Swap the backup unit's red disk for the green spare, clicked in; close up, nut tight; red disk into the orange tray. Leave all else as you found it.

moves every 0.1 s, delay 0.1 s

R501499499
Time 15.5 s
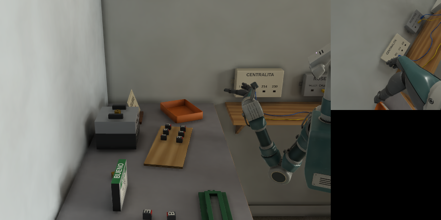C522 R580629643439493579579500561096t515488623i521606624m504606625r487607622l472604602e626707589

R501498499
R500494499e501495500
R500488498e501489500
R500482498e502483500
R501478498e501479500
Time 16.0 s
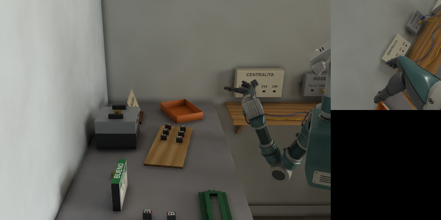C522 R580626643439493579579500561096t515488623i521606624m504606625r487607622l472604602e626705590

R501474499e498476501
R501472499e495475502
R500474499e497477502
R500477499e500478501
R500478499e501479500
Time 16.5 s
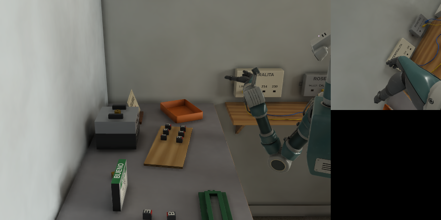C522 R580613643439493579579500561096t515488623i521606624m504606625r487607622l472604602e625693590

R501479498e502479499
R501478498e502479500
R501477498e501478500
R500476499e500478501
R500478499e501479500
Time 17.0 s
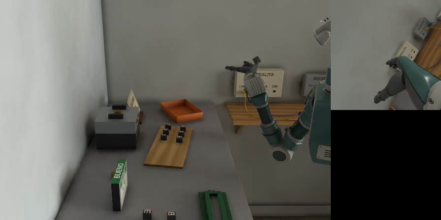C522 R580602643439493579579500561096t515488623i521606624m504606625r487607622l472604602e625681590

R501478499e501479500
R501478498e501479500
R501478498e501479500
R500479498e502479500
R500478499e502479500
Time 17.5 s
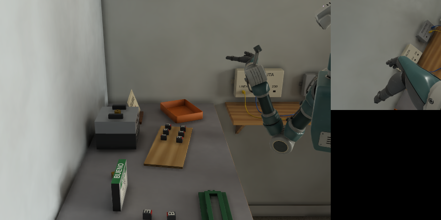C522 R580591643439493579579500561096t515488623i521606624m504606625r487607622l472604602e625670590

R501477499e501478500
R501477499e501478500
R501478498e502479500
R500481498e504480499
R500486498e507484497
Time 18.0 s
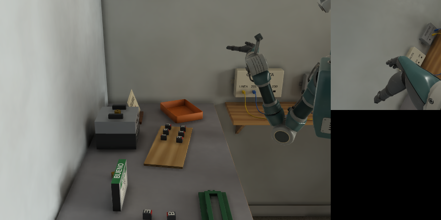C522 R580580643439493579579500561096t515488623i521606624m504606625r487607622l472604602e625659590

R500492499e505490498
hold
hold
R501498498
hold
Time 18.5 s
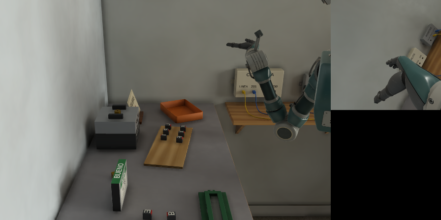C522 R580577643439493579579500561096t515488623i521606624m504606625r487607622l472604602e627654589

hold
hold
R500497499501500500500
R500494499503500500500
R499490498506500501500
R498487498508500501500
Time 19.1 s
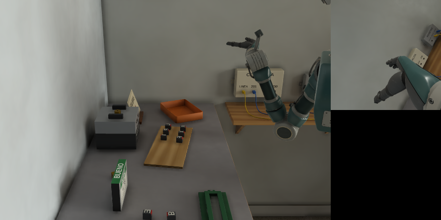C522 R580575643439491579579499561096t515488623i521606624m504606625r487607622l472604602e627654590

R497483497510499501500
R496479496512499500500
R495475495515499500500
R493472493517498500500
R492471491519497500500e508494514
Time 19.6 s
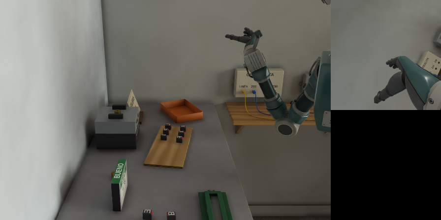C522 R578565642438474574579487560096t515488623i521606624m504606625r487607622l472604602e629652595

R489469487521496500500e509493515
R486469483523495499500e511491517
R483469480524494497500e513488520
R481471476525493495500e514487521
R477475472527491493500e515486522
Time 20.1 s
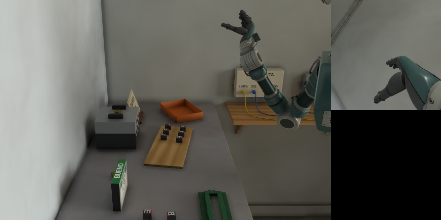C522 R570548634432450554573462557096t515488623i521606624m504606625r487607622l472604602e633648603

R473480469528489491500e517484523
R470486467528488489500e518482523
R467493465528488486500e518479523
R464504465528488482500e519477523
R462515467527487478500e520475523
